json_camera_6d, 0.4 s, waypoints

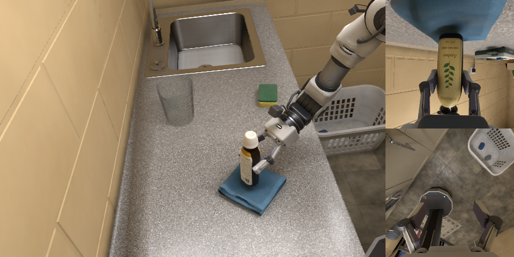R 636 -284 1215, 12 72 69, 69 -55 46, 96. L 148 82 879, -73 68 1, 51 55 -66, 51. Camera 803, -11 -72 -69
{"right": {"position": [0.636, -0.284, 1.215], "rotation": [-0.711, -0.424, 0.562, 0.694, -0.553, 0.461], "gripper": 0.096}, "left": {"position": [0.148, 0.082, 0.879], "rotation": [0.454, 0.476, 0.753, 0.510, 0.554, -0.658], "gripper": 0.051}}

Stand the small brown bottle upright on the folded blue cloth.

{"right": {"position": [0.635, -0.284, 1.215], "rotation": [-0.711, -0.424, 0.561, 0.694, -0.553, 0.461], "gripper": 0.096}, "left": {"position": [0.149, 0.088, 0.884], "rotation": [0.453, 0.477, 0.753, 0.510, 0.554, -0.658], "gripper": 0.036}}
